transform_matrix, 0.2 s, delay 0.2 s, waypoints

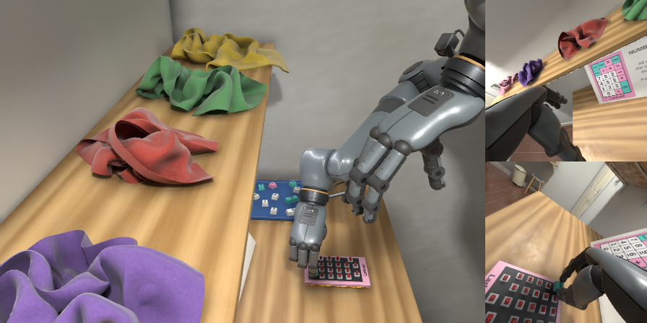R 457 -293 46, 0 -1 -100, 65 76 -1, 2, tips 17 34 123, 25 60 124, 6 44 72, -13 40 64. L 500 0 416, 0 0 -100, -100 0 0, 96, tips 17 13 122, 29 -106 123, 6 -107 125, -18 -107 121. Camera 825 399 715, -27 -84 -47, -95 32 -3
right matrix: -0.756 0.654 0.004 0.457 0.654 0.756 -0.011 -0.293 -0.010 -0.006 -1.000 0.046; gripper: 0.002; thumb: 0.017 0.034 0.123; index: 0.025 0.060 0.124; middle: 0.006 0.044 0.072; ring: -0.013 0.040 0.064
left matrix: 0.000 -1.000 0.000 0.500 -1.000 0.000 0.000 0.000 0.000 0.000 -1.000 0.416; gripper: 0.096; thumb: 0.017 0.013 0.122; index: 0.029 -0.106 0.123; middle: 0.006 -0.107 0.125; ring: -0.018 -0.107 0.121

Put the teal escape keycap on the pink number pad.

right matrix: -0.756 0.654 0.003 0.457 0.654 0.756 -0.011 -0.292 -0.010 -0.006 -1.000 0.047; gripper: 0.004; thumb: 0.017 0.032 0.123; index: 0.025 0.062 0.124
left matrix: 0.008 -1.000 0.000 0.500 -1.000 -0.008 0.000 -0.001 0.000 0.000 -1.000 0.416
